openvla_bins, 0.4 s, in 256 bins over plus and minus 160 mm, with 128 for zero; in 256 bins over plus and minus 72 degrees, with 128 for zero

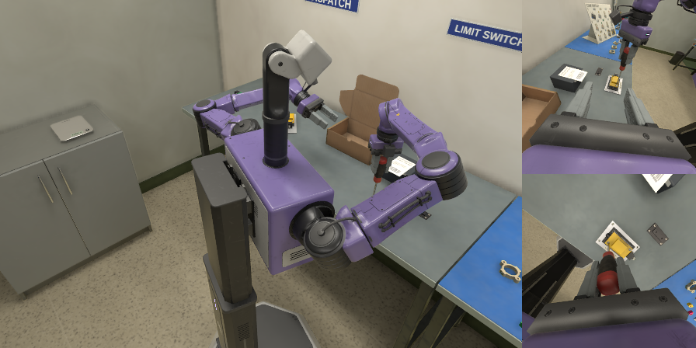R 401 -19 1202, 2 78 62, 100 -4 1, 29. L 256 -199 1337, 70 65 -29, -67 47 -57, 58. Base. Camera 942, -2 -78 -62

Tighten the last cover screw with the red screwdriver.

126 128 128 126 63 76 54 128 128 128 128 128 128 157 128 128 128
